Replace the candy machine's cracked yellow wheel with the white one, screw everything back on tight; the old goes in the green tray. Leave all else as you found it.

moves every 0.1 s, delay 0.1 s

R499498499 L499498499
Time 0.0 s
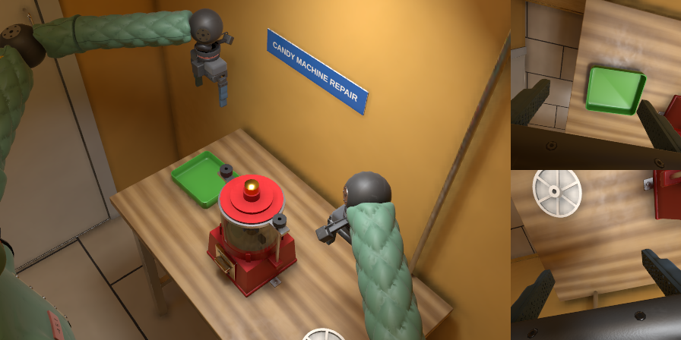C547 R555726396500600500437500578110e550689271 L470716528500600500563500422110e344678529

R499498500 L499498500 B500499500
R499498503 L499498503 B499497500
R498499505 L499499505 B497495501
R498499506 L499498507 B496492501
R497498507 L499498508 B495490501
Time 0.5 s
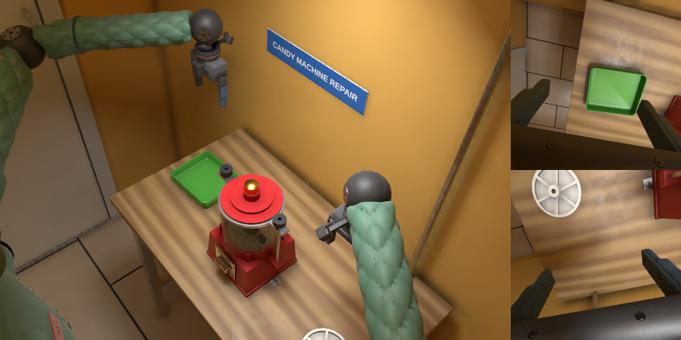C547 R555726396500600500437500578110e551689271 L470716528500600500563500422110e344678528

R498499508 L500498509 B494489502
R497499510500501500500 L499498511500501500500 B494488502
R497498511 L498498512 B494487501
R498499511 L499499511 B494487501
R498499508 L499499509 B494489502
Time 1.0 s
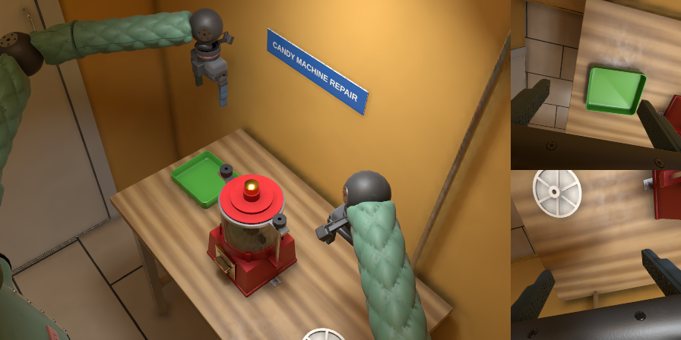C547 R555725396500600499438500578110e554689271 L470716528500600500563500422110e345679521

R497499508 L499498509 B495490502
R497498507 L498498507 B496492501
R498499504 L499499504 B497495501
R499499501
hold
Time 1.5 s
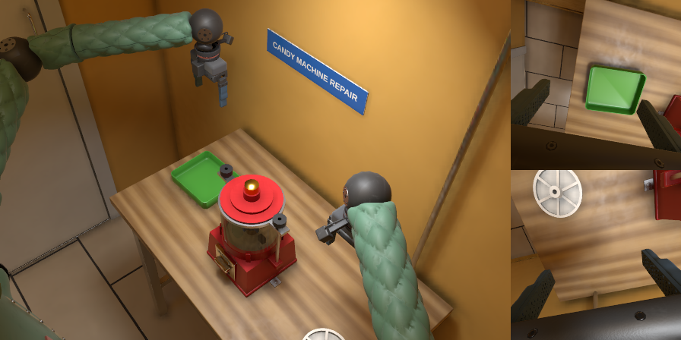C547 R555726395500600500437500578110e556688270 L470716528500600500563500422110e345679515

hold
hold
L499498499
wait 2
R490493503500507500460 L501496487500512500460
R479487507500515500460 L503494474500525500460
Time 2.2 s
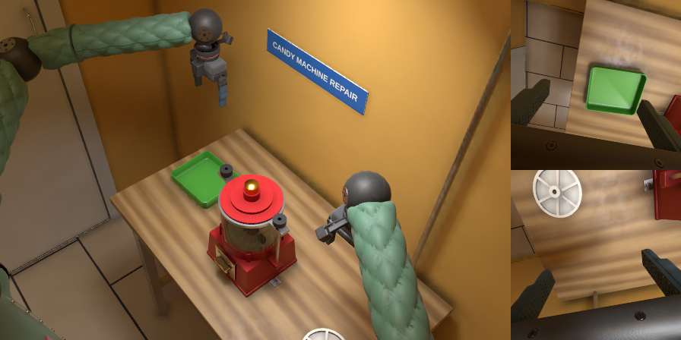C547 R555725396500600500437500578110e556688270 L470716528500600500563500422110e345679515

R469480511500525500460 L504492466500536500460e512500500
R464477514500533500460 L505491464500543500466e513500500
R461475515500539500470 L506491463500547500500e515501500
R462476514500541500500 L505493466500547500500e515503500
R461476515500543500500 L505493468499548500500e514503500
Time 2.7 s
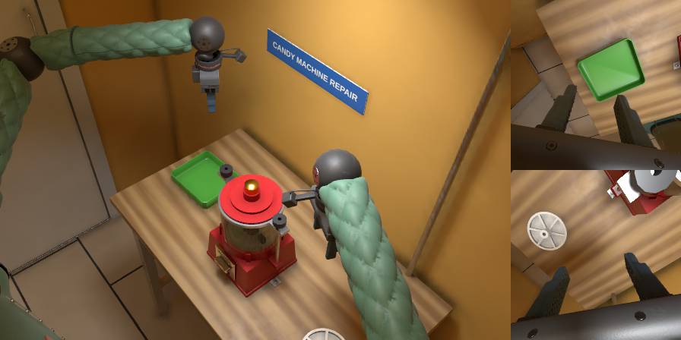C547 R538716402500600499483501599064e555680279 L472713511500600500499500400048e348679515

R462476514501541500500 L504493469499548500500e514503500
R465478513501535500500 L504492470500548500500e515503500
R469480511500529500500 L504493470500548500500e517501499
R476484508500520500500 L504493471500547500500e516501499
R483489506500513500500 L504493472500547500500e516505500
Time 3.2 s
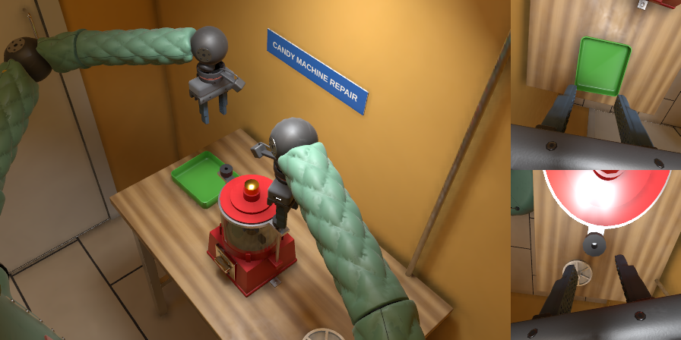C547 R518704410500600500551500586048e552667290 L475710495500600500419500441048e353679515

R490494502500507500500 L504493470500548500500e517506500
L504494471500547500500e518504499
R500499499 L504493470500547500500e519505499
R500498499 L504492470499548500500e520503498
L505493470499547500500e521504498
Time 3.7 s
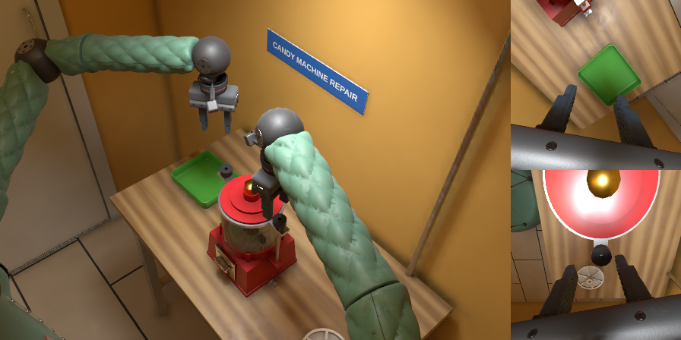C547 R514701412500600499561500579048e551664293 L478707479500600500404500527048e360680515

L504493469500547500500e522505498
L504493467500547500500e524505497
L505492465500548500500e524501496
L505492465500545500500e518488494
L504492468500538500500e517486493
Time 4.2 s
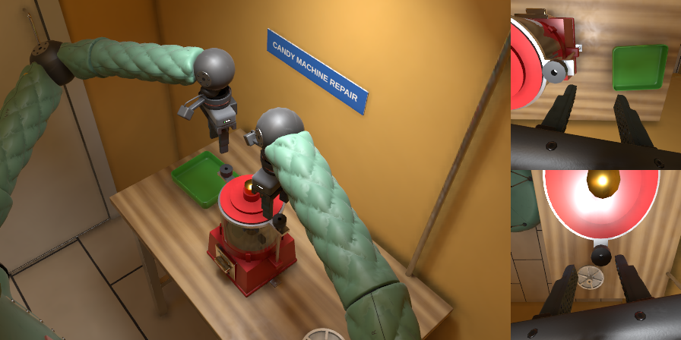C547 R514701412500600499561500579048e551664293 L481704462500600500463500593048e370680513

L503493472500530500500
L503495478499522500500
L502497488499511500500
L500498496
hold
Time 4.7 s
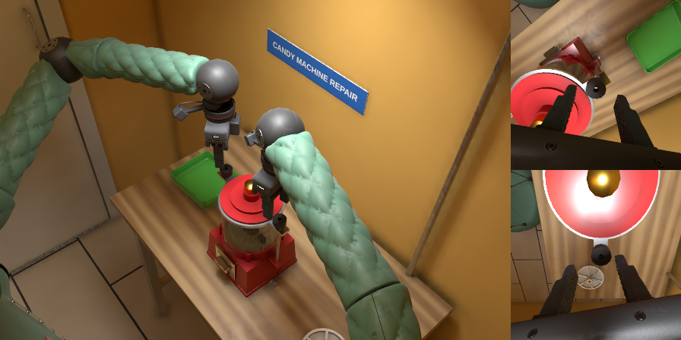C547 R514701411500600499561500579048e551664293 L483701449499600500512500599048e377676511

L498498500500500499500
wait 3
R499498499
L499498499
hold
R499498499
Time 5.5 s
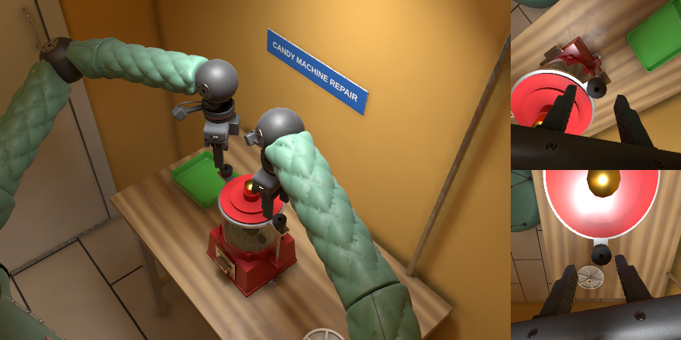C547 R514701411500600499561500579048e551664293 L483701449500600500512500599048e377676511

hold
hold
R503509500501501500500 L503509500
R506520501501502501500 L507520500500499500500
R506523501 L506523500e507512501
R503521500 L502520500e503509501
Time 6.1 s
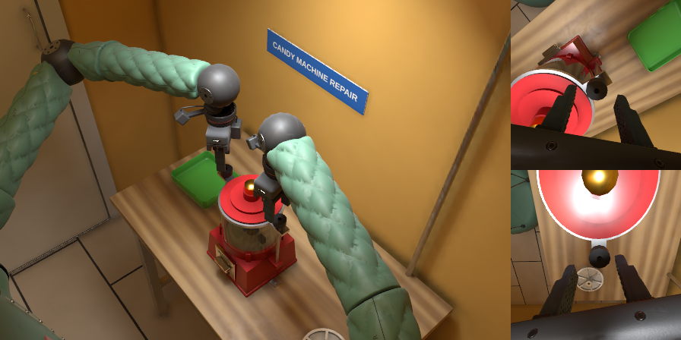C547 R515705412500600500562500578048e552667292 L484705449500600500512500599048e378679511

R499515499e502507502 L499515500
R498510498 L498511499
R498504499 L498505499
hold
R500499500
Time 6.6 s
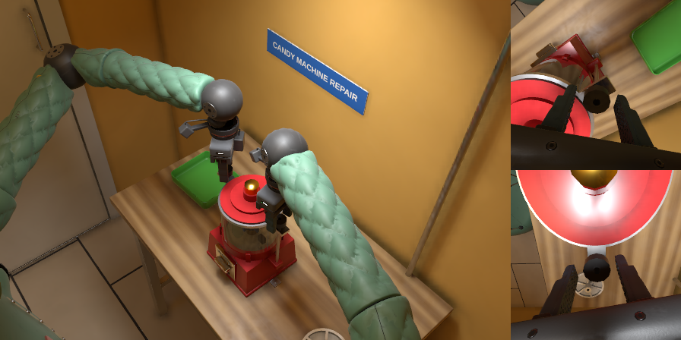C547 R516714412500600500563500578048e553670291 L485714450500600500512500599048e378681512

R500499499500500500470 L500498499500500500470
hold
hold
L499499500
hold
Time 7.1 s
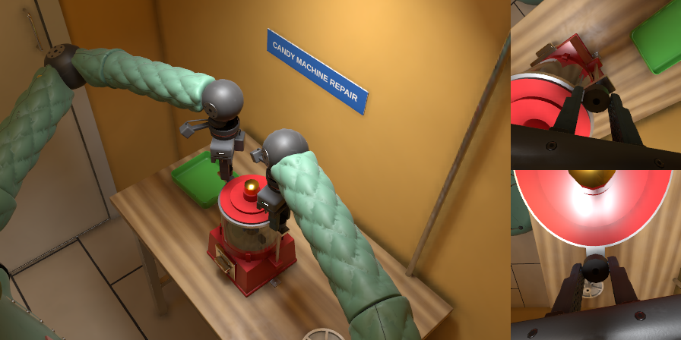C547 R516714412499600500563500578030e553670291 L485714450500600500511500599031e378681512

hold
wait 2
R498498499500478500500 L499499499500478500500
R498498500500455500500 L499499499500455500500e501493498
R499498499500445500500 L499499499500445500500
R499498499500444500500e504515508 L499499499500444500500e501490497
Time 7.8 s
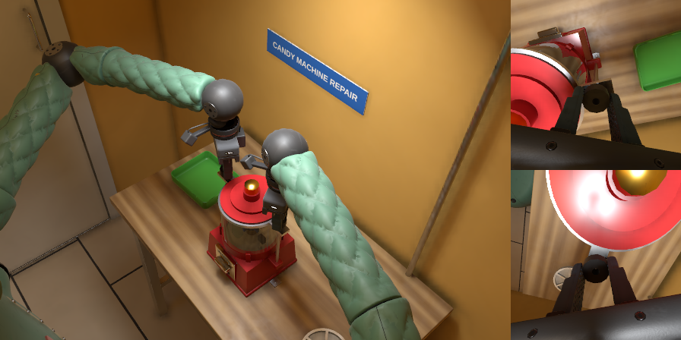C547 R516714412500600500524500597029e553672292 L485714450500600500468500595031e377679512

R499498499500445500500 L499499499500446500500
R499498499500445500500 L499499498500446500500e501490497
R498498499500447500500 L499499498500447500500
R498498499500447500500e503514507 L499499498500447500500e501490497
R498498499500448500500 L499499498500448500500
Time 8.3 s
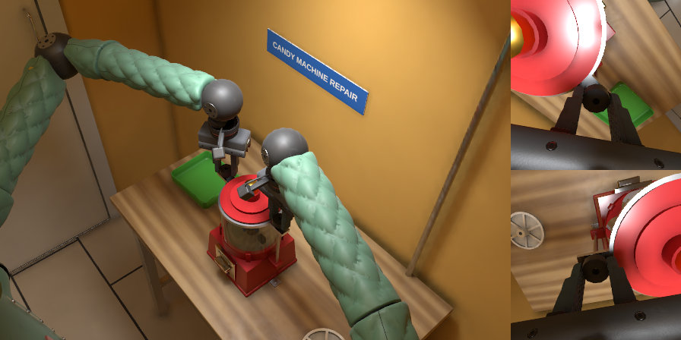C547 R516714412500600500428500570029e555680294 L485714450500600500402500520031e375672510

R498498499500447500500e503514507 L499499498500447500500e501490497
R498498499500446500500 L499499498500446500500
R498498499500447500500e502514507 L499499498499447500500e501489496
R498498499500447500500 L500499498499447500500
R498498499500447500500e502513506 L500499498500447500500e502489495
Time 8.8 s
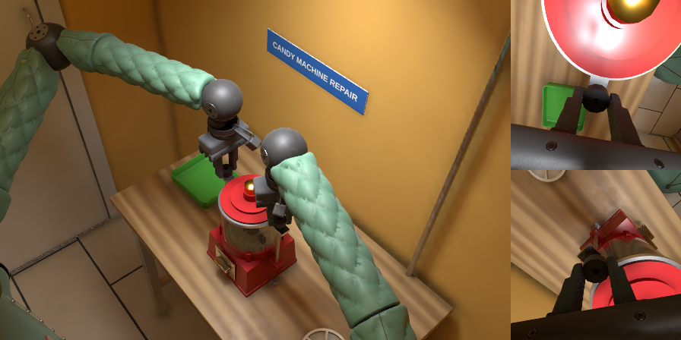C547 R516714412500600500403500476029e556685296 L485714450500600500431500428031e373665508

R498498499500446500500 L500499498500446500500
R498498499500446500500 L500499498500447500500e502488495
R498498499500447500500 L500499499500447500500
R498498499500447500500e501512506 L500499499500447500500e502487494
R498498499500446500500 L500499499500446500500
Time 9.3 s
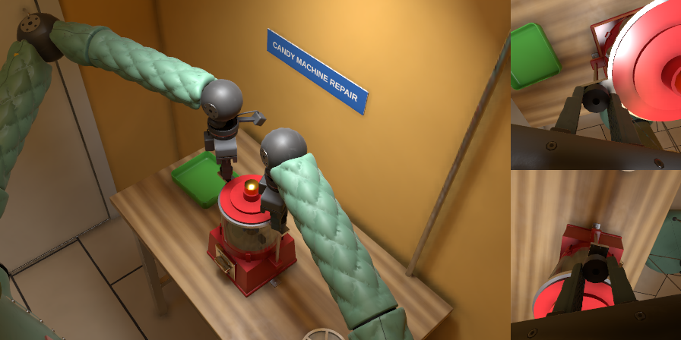C547 R516714412500600500469500405029e557691298 L485714450500600500525500403031e372656505

R498498499500447500500 L500499499500447500500e502486493
R499498499500446500500 L500499499500446500500
R499498499500447500500e501511505 L500499499500447500500e503484492
R499498499500446500500 L500499499500446500500
R499498499500446500500 L500499499500447500500e503483490
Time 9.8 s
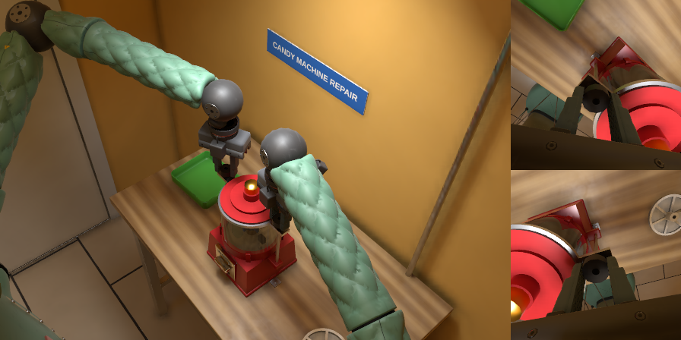C547 R516714412501600500565500424029e558696300 L485713450500600500595500470031e370646501

R499498499500446500500 L499499499500446500500
R499498499500447500500e500510505 L499499499500447500500e503483489
R499498499500462500500e500503502 L499499499500462500500
R499498499500485500510e500497499 L499499499500484500510
Re499491499 L499499499500496500508
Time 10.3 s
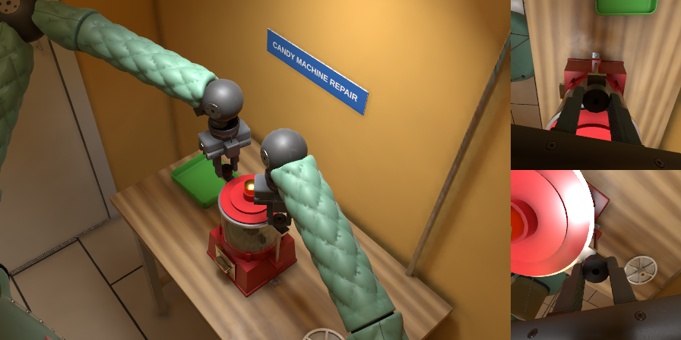C547 R516714412500600501600500497029e558700301 L485713450500600500586500552031e369636495

Re499490499 L499499499500501500500
R499498499500513500500e499485495 L499498500500514500500
R499499499500530500500e499486495 L499498500500530500500
R499499500500540500500 L499499500500540500500
R499499500500546500500e499493501 L499499500500546499500e508521511
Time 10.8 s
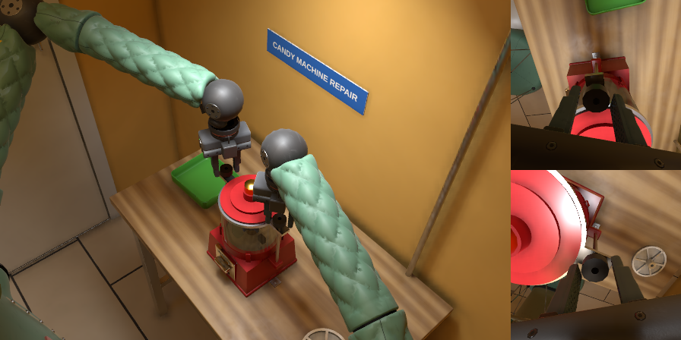C547 R516714412500600500595500469039e557692298 L485713450500600500597500525039e369639496

R499499500500550500500 L499499499500550500500
R498498499500552500500e499492500 L499498499500552500500e508522510
R499499499500553500500 L499499499500553500500
R499497500500553500500e499492500 L499498499500553499500e508521509
R499498500500553500500 L499499499500553500500
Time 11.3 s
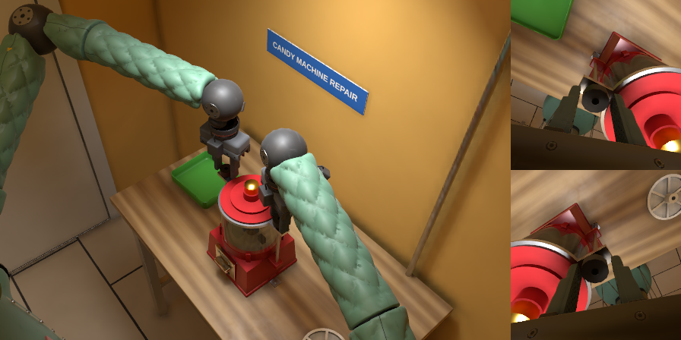C547 R516714412500600500537500407039e557687296 L485713450500600500581500442039e370649502

R499498499500554500500e498492500 L499499500500554500500e509520507
R499499499500553500500 L500499500500553500500
R499499500500553500500e498492500 L499498499500553500500e508519506
R499498500500554500500 L499499499500554500500
R499498499500553500500e498491500 L499499499500553500500e508518506
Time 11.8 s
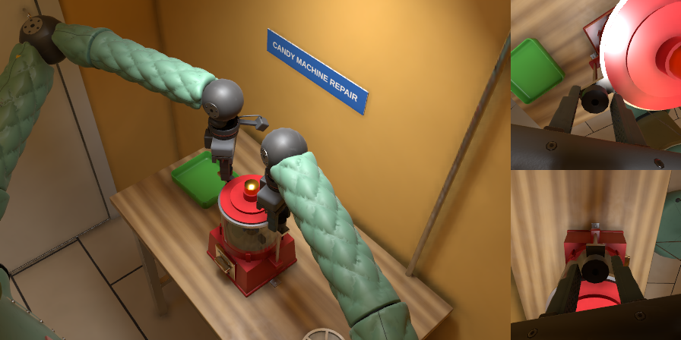C547 R516714412500600500433500426039e555680295 L485713450500600500483500401039e372658506

R499499499500555500500 L499499500500554500500
R499498499500555500500e498491500 L499498499500555499500e507518505
R500499499500556500500 L499500499500557500500
R499498500500556500500e497489501 L499499499500556500500e508517504
R499499500500556500500 L499499499500556500500
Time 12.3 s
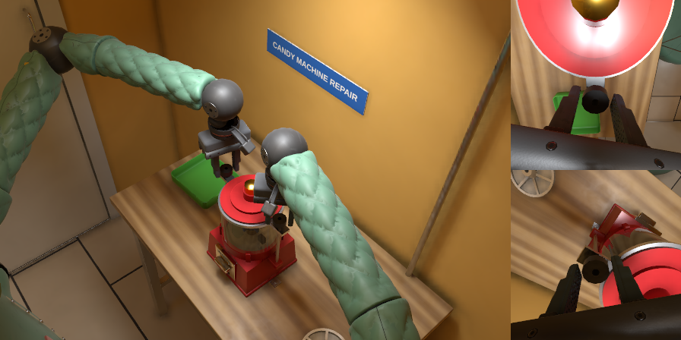C547 R516714412500600500402500521039e554674293 L485714450500600500406499466039e374667509

R499498500500556500500e496489501 L499498499500556499500e507517504
R499499499500556500500 L499499500500556500500
R499498499500556500500e496489501 L499499500500556500500e508516502
R499498499500556500500 L500499499500556500500
R499498499500556500500e496488502 L499499499500556499500e507515502
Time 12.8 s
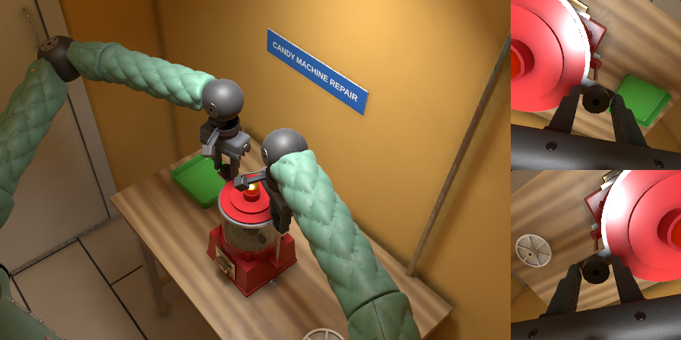C547 R516714412499600500472500596039e551666291 L485714450499600500425500566039e376675511

R499499500500555500500 L499498499500555499500
R499498500500554499500e495487502 L499498500500554500500e507515502
R499498500500546499479 L499499499500546500479
R499498499500526500500 L499499499500526500500
hold
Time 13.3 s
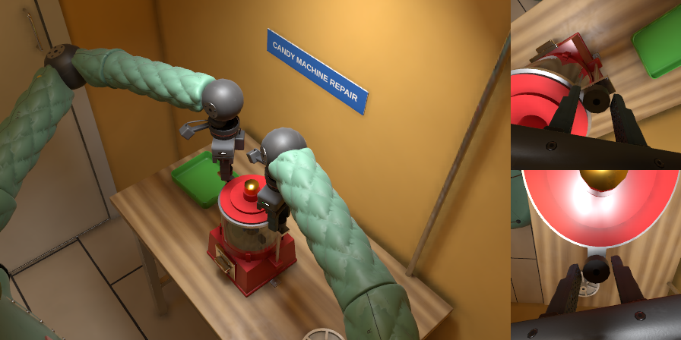C547 R516713412500600500561500579039e548658290 L485713450500600500509500600039e378682512

hold
hold
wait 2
R499499499500477500500e504509505 L499499499500477500500e501496499
R499499499500455500500 L499499499500455500500
R499499499500448500500e507518506 L500499499500448500500e500492498
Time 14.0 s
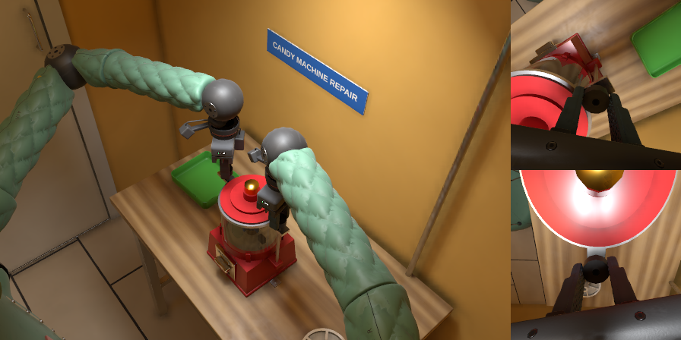C547 R516713412500600500559500581029e549658290 L485713450500600500506500600030e378681512

R499499499500446500500 L500499499500446500500
R499499499500446500500e507518506 L500499499500446500500e501491497
R499499499500444500500 L500499499500444500500
R499499499500444500500e506518506 L500499499500444500500e500488497
R499499499500443500500 L500499499500444500500
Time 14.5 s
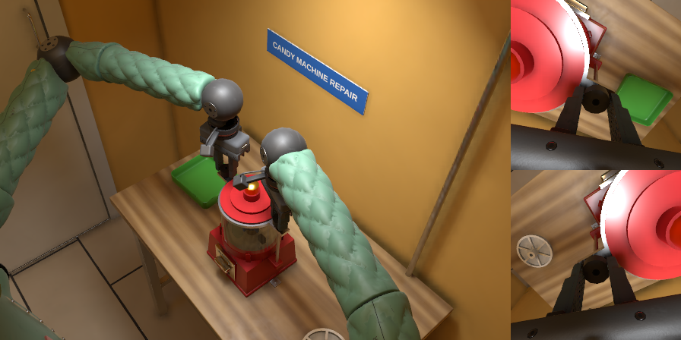C547 R516713412500600500463500593029e552667291 L485713450500600500419500559030e376675511

R499499499500443500500e505517507 L500499499500443500500e501488496
R499499499500444500500 L500499499500444500500
R499499499500444500500e504516507 L500499499500444500500e502487495
R499499500500446500500 L500499499500445500500
R499499500500446500500e504515508 L500499499500446500500e502488495
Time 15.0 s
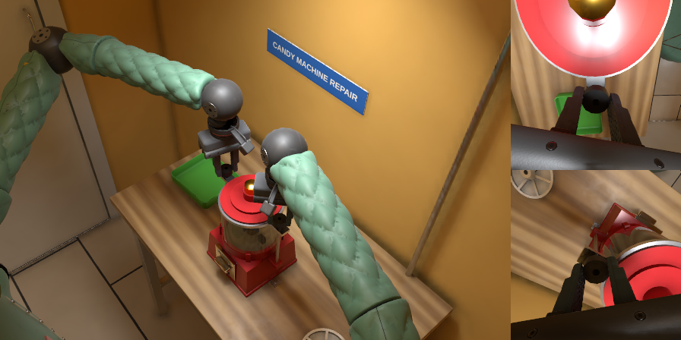C547 R516713412500600500400500503029e554674293 L485713450500600500414500449030e374666509

R499499500500446500500 L500499499500447501500
R499499500500445500500e503515507 L500499499500446500500e502487494
R499499499500447500500 L500499499500447500500
R498499500500448500500e503514507 L500499499500447500500e502487494
R498499499500446500500 L500499499500446500500
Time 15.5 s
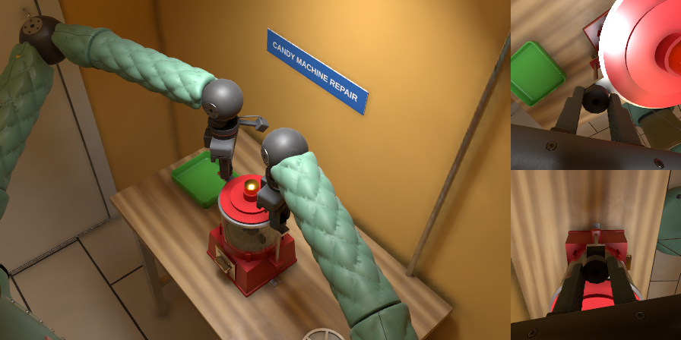C547 R516713412500600500446500416029e556681294 L485713450500600500499500400030e372658506

R498499499500446500500e502514508 L500499499500446500500e501484493
R498499499500446500500 L500499499500446500500
R498499499500446500500e502513507 L500498499500446500500
R498499499500447500500 L500498499500447500500
R498499499500446500500e502513507 L499498499501446500500e502483490
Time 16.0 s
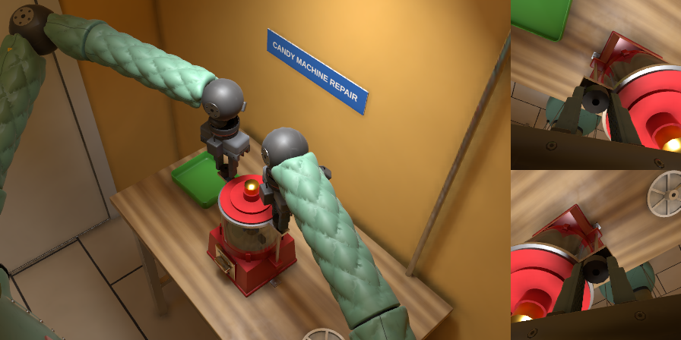C547 R516713412500600500543500409029e557687296 L485713450500600500584500446030e370649502

R498499499500447500500 L499498499501447500500
R498499499500447499500e501513507 L499498499501447500500e503482489
R498499499500449499500 L499498499500449500500
R499499498500467500500e500504503 L500498499500467500500e505488492
R499499498500486500510e499494500 L500499499501487500510
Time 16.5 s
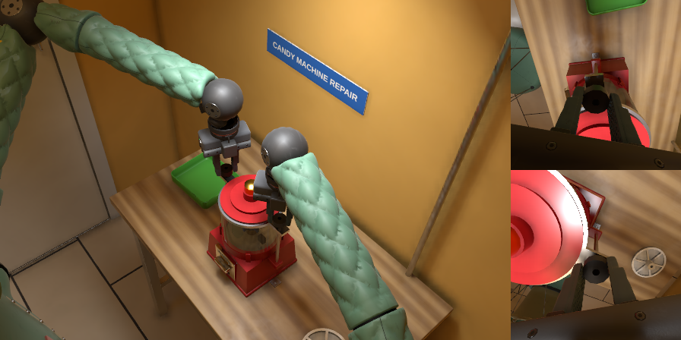C547 R516713412500600500599500487029e557693299 L485713450500600500590500543030e369638496

L500499499501498500509
R499499498500503500500 L500499499500503500500
R499499500500521500500 L499498499500521500500
R499499500500542499500e499494501 L499498500500542500500e507521512
R499498500500552499500 L499499500500552500500
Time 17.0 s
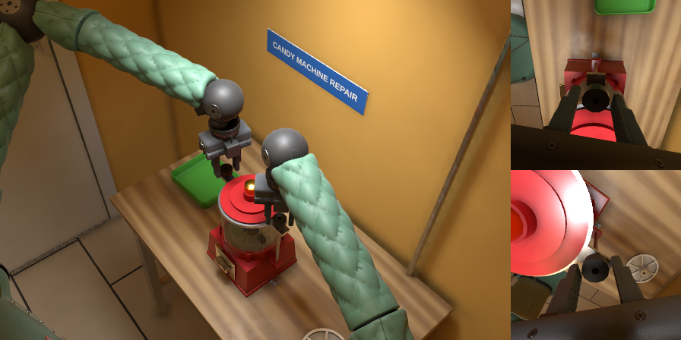C547 R516713412500600500599500486039e557690297 L485713449500600500591500541039e369638496

R499498500500553500500e499492500 L498499499500553500500e508524512
R499499500500553500500 L499499499500552500500
R499498499500553500500e498492500 L499498499500553500500e507522510
R499498499500553500500 L499499500500553500500
R499498499500553500500e498491500 L499499499500553500500e508520508
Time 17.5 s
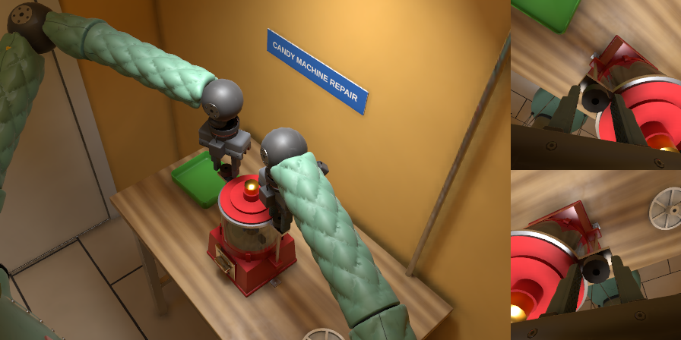C547 R516713412500600500541500409039e556684296 L485713450500600500584500445039e370649502

R499499499500553500500 L499499499500553500500
R499498499500553500500e498491500 L499498499500553500500e508519507
R499499499500553500500 L499499500500553500500
R499498499500554500500e498491500 L500499500500554500500e508519506
R499499500500555500500 L500499499500555500500
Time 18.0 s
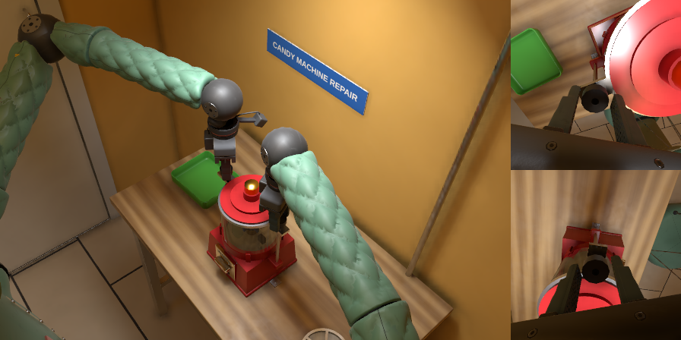C547 R516713412500600500444500417039e555678294 L485713450500600500497500400039e372659506

R499498500500556500500e497490501 L499499499500556500500e509519505
R499498499500555500500 L499499500500555500500
R499498499500555500500e497489500 L499498499500555500500e508517504
R499499500500556500500 L499499499500556500500
R499499499500556500500e497489501 L499499499500556500500e508517503
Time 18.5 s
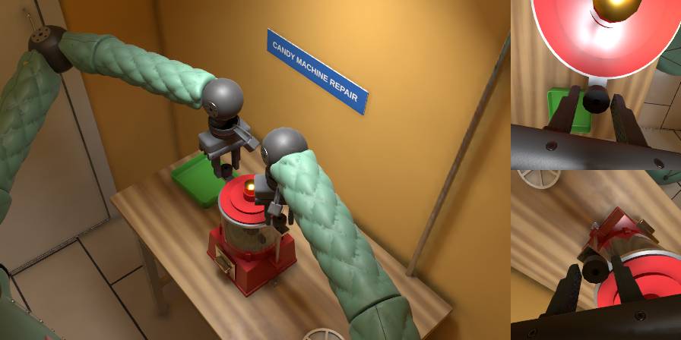C547 R516713412500600500400500508039e553671292 L485713450500600499412500453039e374667509

R499499499500556500500 L499499499500556500500
R499498499500556500500e496488501 L499498499500556499500e508516503
R499498500500555500500 L499499499500555499500
R499498500500556500500e495487502 L499499499500556500500e508516502
R499499499500556500500 L499500499500556500500
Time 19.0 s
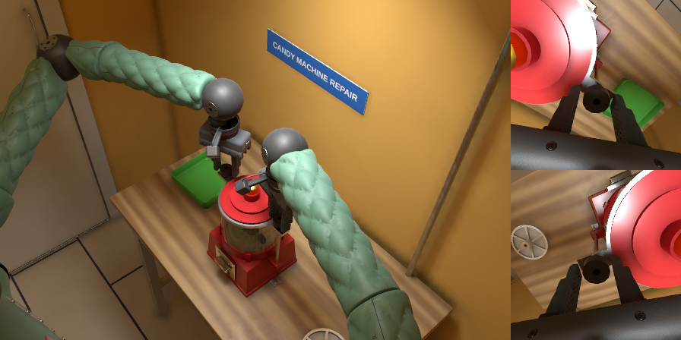C547 R516713412500600500459500591039e550663291 L485713450500600500416500555039e376675511

R499498499500557500500e495486502 L500498500500557500500e507515501
R499498499500554500500 L499499500500554500500
R499498500500548499479 L499499499500548499479e506512501
R499499500500528499500 L499499499500528499500
hold
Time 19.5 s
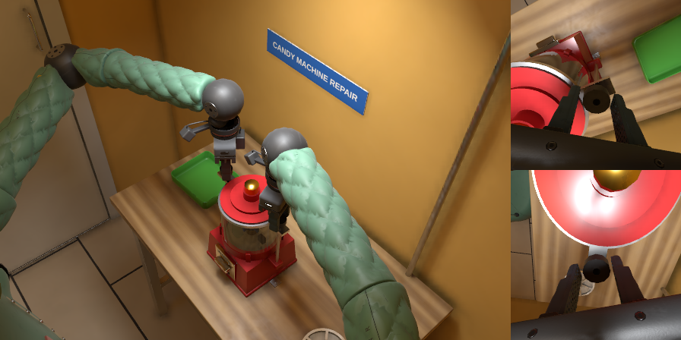C547 R516713412500600500556500583035e547654289 L485713450500600500503500600039e378681512

hold
hold
hold
R499499499500477500500e504509505 L499498499500477500500
R499499499500454500500 L499498499500455500500
R499498499500446500500e509521506 L499498499500447501500e501492498
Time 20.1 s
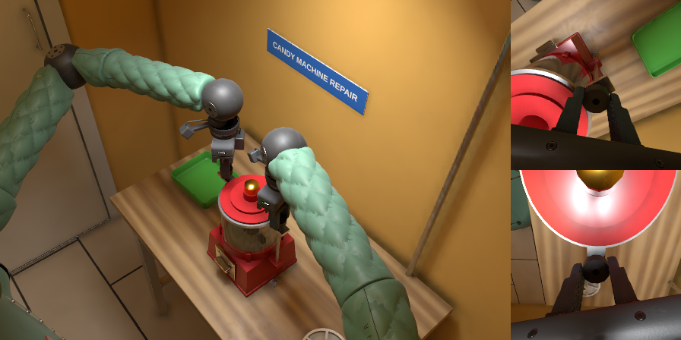C547 R516713412500600500551500586030e547654289 L485713450500600500497500600030e378681512

R499498499500446501500 L499498499500445500500
R499498499500444501500e508520506 L499498499500443500500e500489497
R499498499500445500500 L499498499500445501500
R499498499500444500500e506518507 L499498499500445500500e501489497
R499498499500444501500 L499498498500444500500
